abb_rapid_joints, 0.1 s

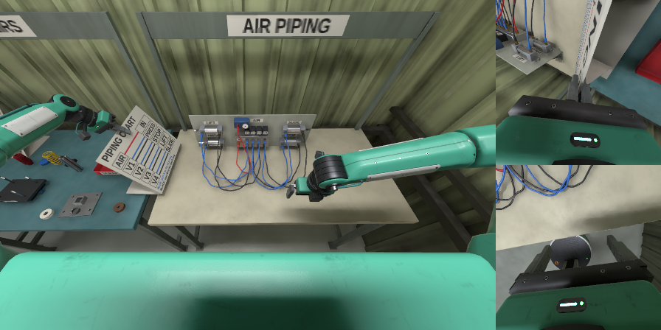R joints 96 51 -123 136 -119 68 -87, 407 -209 225, 17 0 -99, -1 -100 0, 110. L joints 77 62 -89 56 123 -63 167, 703 558 264, 33 -45 -83, 2 88 -47, 3. Torso joints 860. Base. Head 0 53. Camera 130 2 782, 60 0 -80, 0 -100 0
T_ROB_R: MoveAbsJ [96.3,50.7,-123.4,136.2,-119.5,67.7,-87.4], vmax, fine, tool0;
T_ROB_R: g_MoveTo 110.0;
T_ROB_L: MoveAbsJ [77.3,62.0,-88.8,56.5,122.9,-63.1,166.9], vmax, fine, tool0;
T_ROB_L: g_MoveTo 2.8;
Set_torso [859.9];
Set_base [0.0,0.0,0.0];
Set_head [0.1,53.0];

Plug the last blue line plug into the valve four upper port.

T_ROB_R: MoveAbsJ [96.2,50.7,-123.4,136.3,-119.5,67.8,-87.4], vmax, fine, tool0;
T_ROB_L: MoveAbsJ [77.5,62.5,-88.8,57.3,122.8,-63.2,167.2], vmax, fine, tool0;
T_ROB_L: g_MoveTo 0.3;
Set_base [-0.1,0.2,0.0];
